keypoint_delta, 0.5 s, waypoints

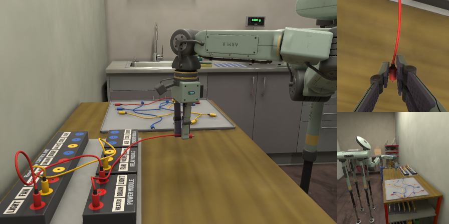R 44 276 787, -2 100 -1, -31 0 95, 12. Base. Camera 357, 0 27 96, 100 0 0

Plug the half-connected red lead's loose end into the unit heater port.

R436413452448491476443491464 B500500500
